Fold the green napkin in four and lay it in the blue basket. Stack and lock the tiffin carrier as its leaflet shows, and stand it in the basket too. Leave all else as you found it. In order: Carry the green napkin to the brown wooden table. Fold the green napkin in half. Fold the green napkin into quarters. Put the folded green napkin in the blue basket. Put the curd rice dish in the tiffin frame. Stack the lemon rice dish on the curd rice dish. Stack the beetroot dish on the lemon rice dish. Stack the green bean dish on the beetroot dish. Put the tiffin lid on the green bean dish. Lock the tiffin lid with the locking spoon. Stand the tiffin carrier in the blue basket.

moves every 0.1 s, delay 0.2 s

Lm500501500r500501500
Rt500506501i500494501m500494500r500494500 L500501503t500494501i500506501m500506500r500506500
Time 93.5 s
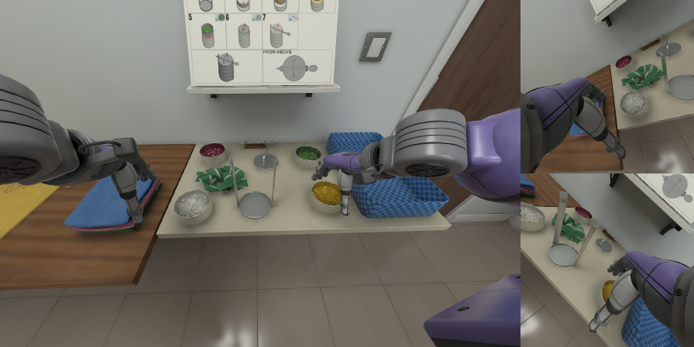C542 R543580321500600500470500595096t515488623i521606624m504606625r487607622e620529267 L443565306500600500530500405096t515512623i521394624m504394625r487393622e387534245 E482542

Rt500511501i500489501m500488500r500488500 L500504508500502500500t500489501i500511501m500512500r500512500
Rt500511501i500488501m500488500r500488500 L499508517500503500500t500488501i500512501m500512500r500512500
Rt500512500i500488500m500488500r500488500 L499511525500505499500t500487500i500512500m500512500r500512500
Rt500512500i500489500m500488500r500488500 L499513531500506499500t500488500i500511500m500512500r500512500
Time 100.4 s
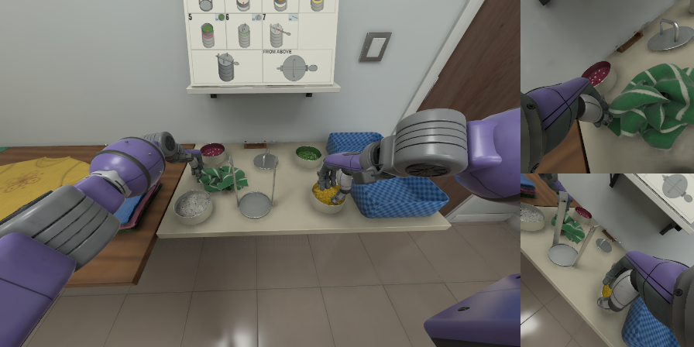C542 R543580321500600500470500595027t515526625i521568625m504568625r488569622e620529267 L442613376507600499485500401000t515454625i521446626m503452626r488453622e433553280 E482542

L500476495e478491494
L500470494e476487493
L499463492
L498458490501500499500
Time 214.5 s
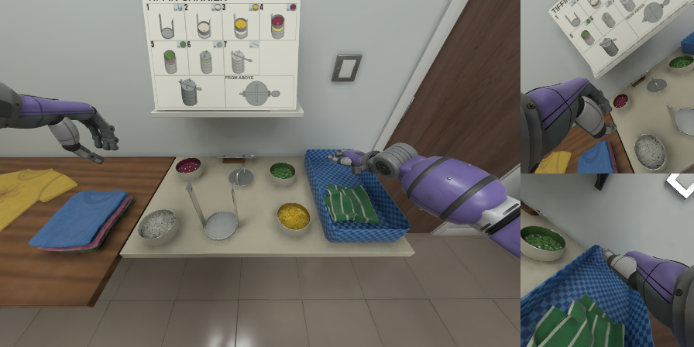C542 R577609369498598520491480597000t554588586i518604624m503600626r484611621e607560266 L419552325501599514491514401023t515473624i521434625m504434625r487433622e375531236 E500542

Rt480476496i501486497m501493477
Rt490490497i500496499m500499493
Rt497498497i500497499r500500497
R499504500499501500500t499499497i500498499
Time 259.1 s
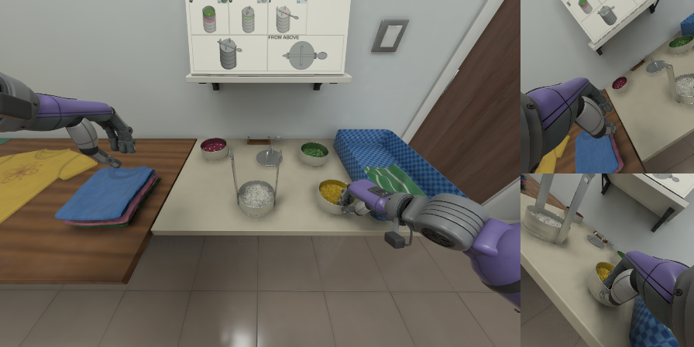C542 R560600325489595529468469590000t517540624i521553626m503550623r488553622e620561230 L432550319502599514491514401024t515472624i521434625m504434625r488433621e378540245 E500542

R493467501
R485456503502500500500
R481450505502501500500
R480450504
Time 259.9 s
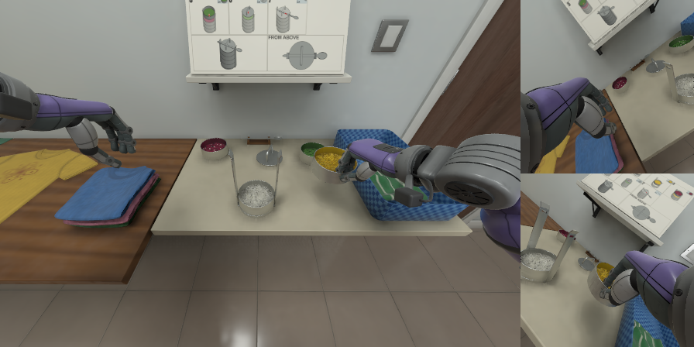C542 R549566327488593534469464588000t516540624i521553626m503550623r488553622e616560246 L432550319502599514491514401024t515472624i521434625m504434625r488433621e378540245 E500542

R469456500
R465460498501500501500
R460466495
R455473493t503539477i497472485m502491495
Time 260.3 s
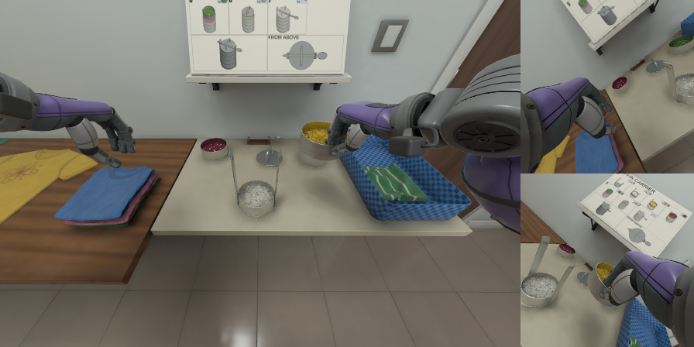C542 R536548327487593534469464588000t516540624i521553626m503550623r488553622e605557267 L432550319502599514491514401024t515472624i521434625m504434625r488433621e378540245 E500542

R450484493501500500500
R449494494
R449503494501500500500
R452509494
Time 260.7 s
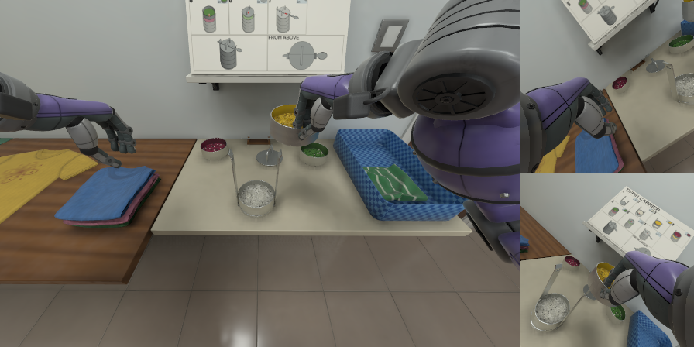C542 R516541324488593535469463588000t516540624i521553626m502550623r488553622e588552285 L432550319502599514491514401024t515472624i521434625m504434625r488433621e378540245 E500542

R462511496e470501513
R475508498501500501500e481500507
R488504499
hold
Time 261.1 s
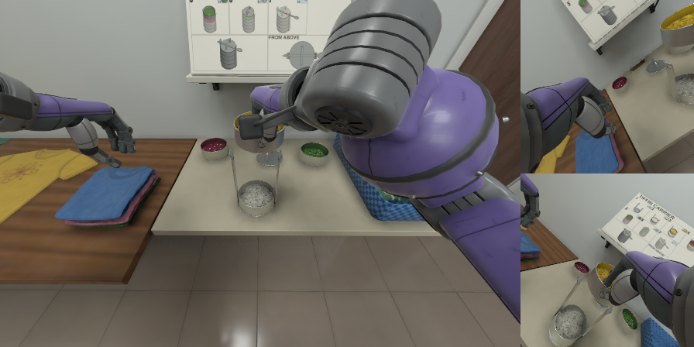C542 R499544323488593535470463588000t516540624i521553626m502550623r488553622e574552292 L432550319502599514491514401024t515472624i521434625m504434625r488433621e378540245 E500542

R500500500
hold
hold
Rt502538477m502490494r501494497
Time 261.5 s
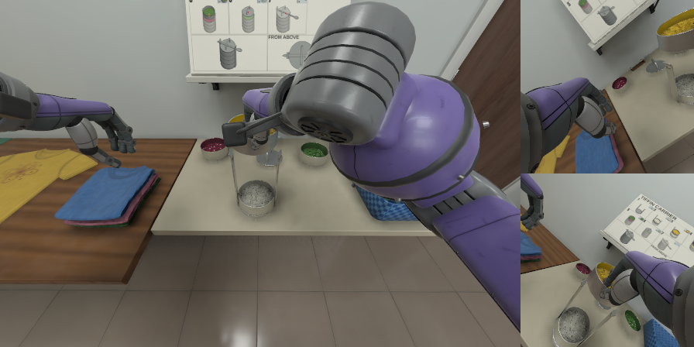C542 R498545323487593535470462588000t516540624i521553626m502550623r488553622e573553292 L432550319502599514491514401024t515472624i521434625m504434625r488433621e378540245 E500542

R501500500500500499500
R502505501497500498500
R502512502493500497500e504495500
R502521502e510497496
R501529501498500499500e512507493
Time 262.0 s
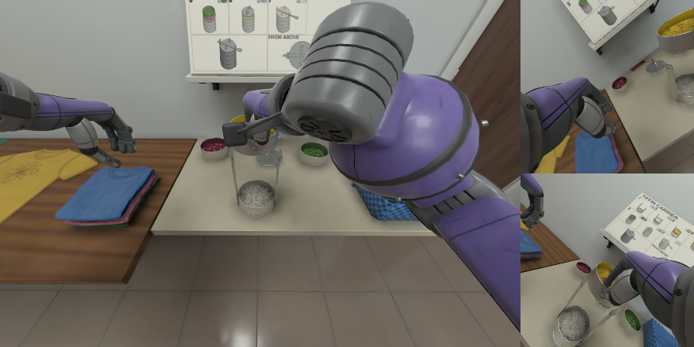C542 R498547323489594532469466589000t516540624i521553626m502550623r488552621e574552292 L432550319502599514491514401024t515472624i521434625m504434625r488433621e378540245 E500542

R501539499e511520488
R500545499499500500500e510526486
R500548499e510527483
R500548499499500500500
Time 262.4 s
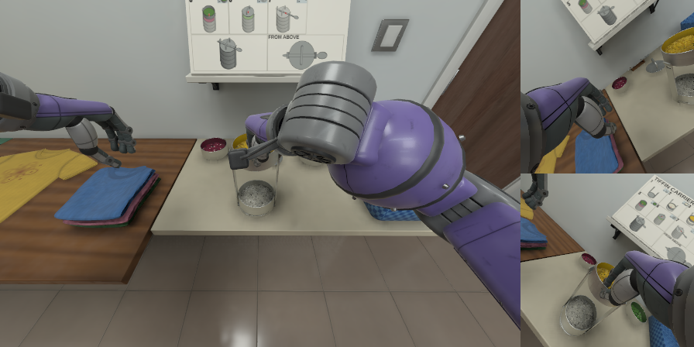C542 R499561323491596528469470590000t516540624i521553626m502550623r488552621e579559287 L432550319502599514491514401024t515472624i521434625m504434625r488433621e378540245 E500542

R500544499499500500500e505527482
R500539499499500500500t501538478i497471484m503489494
R500526499
R501515500
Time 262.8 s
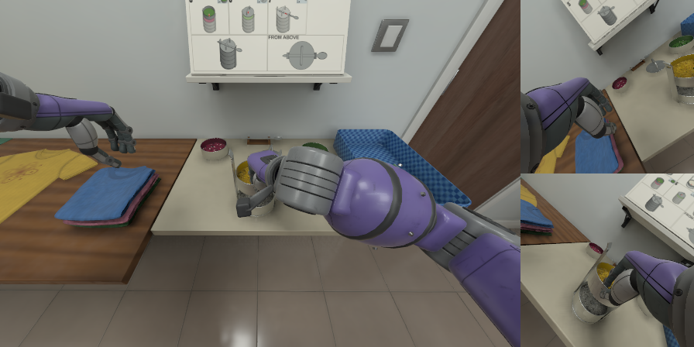C542 R499581323491596526469473591000t516540624i521553626m502550623r488552621e582570280 L432550319502599514491514401024t515472624i521434625m504434625r488433621e378540245 E500542

R500508501m501492495
R500505502501500500500
R500505501503500500500
R500506499505500500500m499493496r500494497
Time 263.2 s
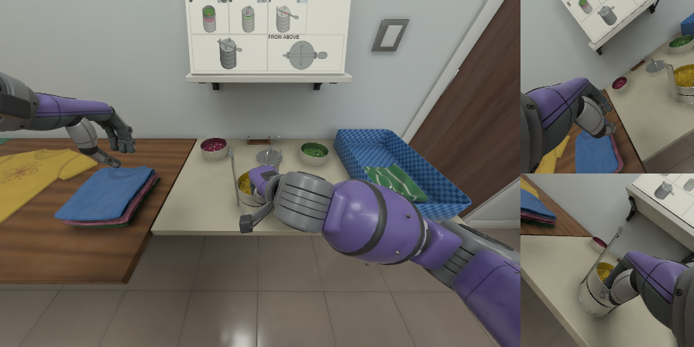C542 R499588323491596526469473591000t516540624i521553626m505550623r488552621e583573278 L432550319502599514491514401024t515472624i521434625m504434625r488433621e378540245 E500542

hold
hold
Rm501491495
hold
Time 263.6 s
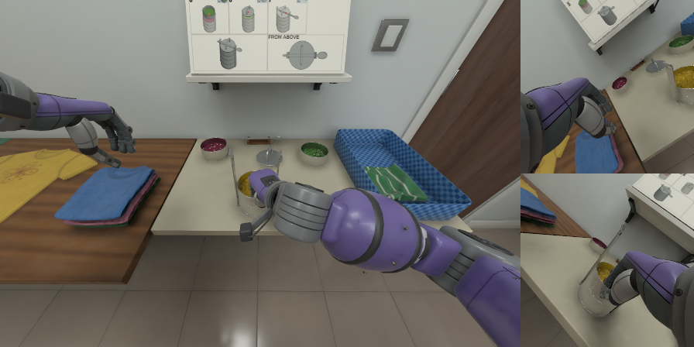C542 R499589323491595530469468590000t516540624i521553626m504550623r487552621e583574276 L432550319502599514491514401024t515472624i521434625m504434625r488433621e378540245 E500542

R500501500t500530485i498478489m501493496r501495498
Rt499511496i499492497m499497498r500498499
Rt500499500i500501500m498501500r500501500
Rt500499500i500501500m499501500r500501500
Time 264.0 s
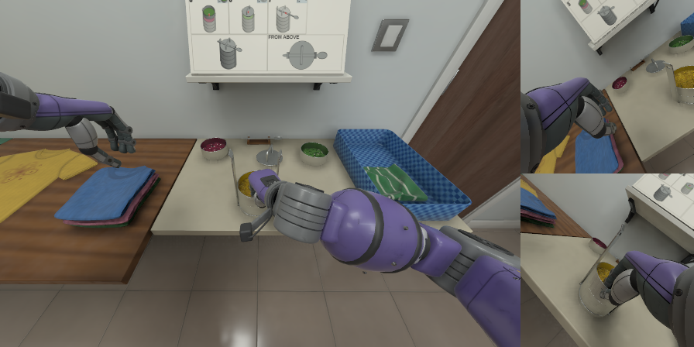C542 R499589323490595530469468590000t516540624i521553626m506550623r487553622e583574276 L432550319502599514491514401024t515472624i521434625m504434625r488433621e378540245 E500542

Rt500499500i500501500m499502500r500502500
Rt500498500i500502500m500502500r500503500
Rt500495499i500507499m500506500r500506500
Rt499493500i500510499m500507501r500507500
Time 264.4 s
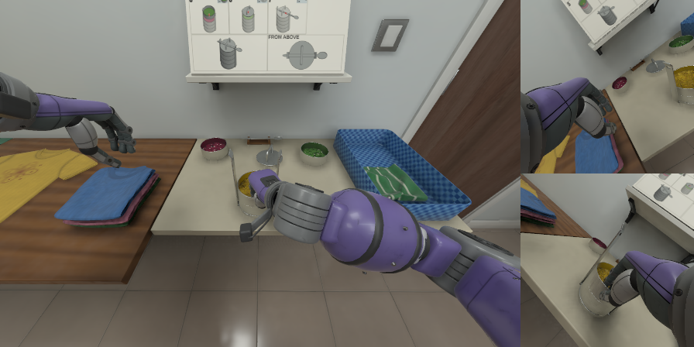C542 R499589323491595530469468590002t516537624i521556627m504553624r487555622e583574276 L432550319502599514491514401024t515472624i521434625m504434625r488433621e378540245 E500542

Rt499495500i500505499m500506501
Rt499499501i500501500m500504501
R500498500t500497501i500501500m500506501r500504500 L500501501t500499500i500502500m500501500r500501500
R500489500i500502500 L502505507501500500500t500496500
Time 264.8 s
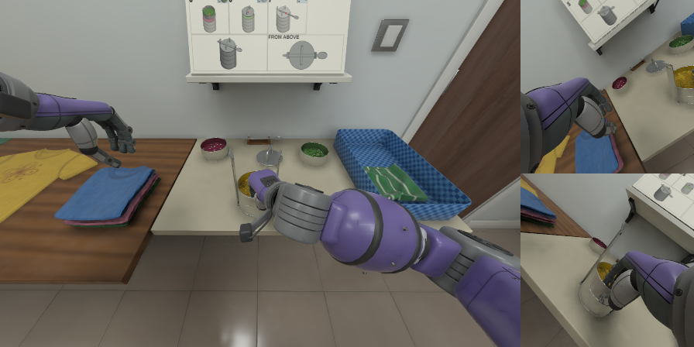C542 R499590323491595530469468590015t515531624i521563625m504560625r487562622e583574276 L432550319502599514491514401024t515472624i521434625m504434625r488433621e378540245 E500542

R501478499t500498500m500503500 L504510516501501500500t500499500i500501500
R503465495499502500500t500497500i500503500m500503500r500503500 L506517528502503500500t500495499i500502499m500502499r500501500
R506456490498503500500t500498500i500502500m500502500e492479518 L508522538503504500500t500501500i499500500m500501500
R514452491497504499500e497473518 L510526542503504499500
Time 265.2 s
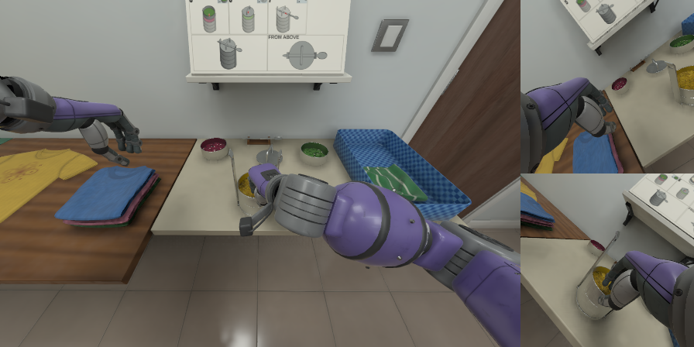C542 R500581322491595530470469590021t515529625i521565625m504565625r487565622e582571279 L434554326502599515489515402019t515470624i521436625m504435625r488434621e380544249 E500542

R524454497496505499500e505472512 L511526543503504499500i500499501m500499501
R535460504496505499500e516475503 L511526544504505500500
R543469509496505499500e526479495 L510526544504505500500
R548476507497504499500e533483487 L510526544504504499500
